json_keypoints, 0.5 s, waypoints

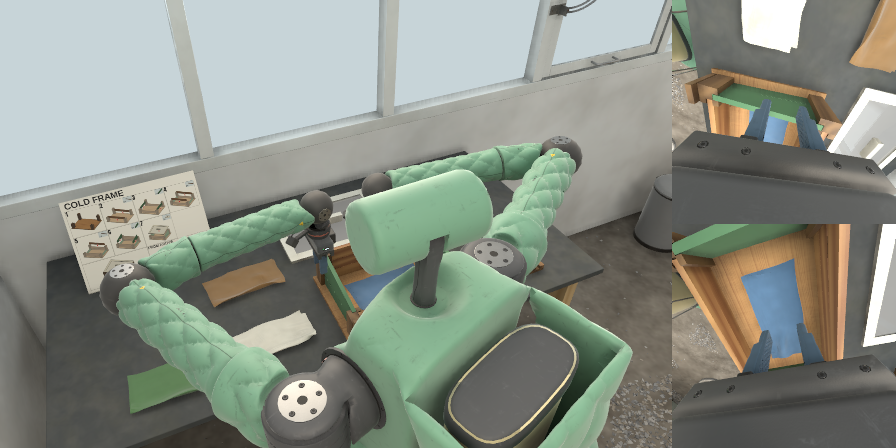R 514 -368 183, 0 0 -100, 94 -33 0, 36. L 570 -197 182, 0 -1 -100, 94 -33 0, 37. Base. Camera -296 488 1235, 58 -51 -63, -67 -74 -3
{"right": {"points": [514.5, -367.6, 303.0, 488.0, -358.5, 183.1, 540.7, -376.8, 183.0]}, "left": {"points": [569.9, -196.3, 301.9, 596.4, -206.6, 182.0, 543.1, -187.8, 181.9]}, "base": [0.0, 0.0, 0.000]}

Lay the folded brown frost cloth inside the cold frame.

{"right": {"points": [664.7, -227.9, 301.6, 638.6, -218.7, 181.5, 691.3, -237.0, 181.7]}, "left": {"points": [716.6, -52.2, 301.3, 743.2, -62.2, 181.4, 689.8, -43.6, 181.3]}, "base": [0.0, 0.0, 0.001]}
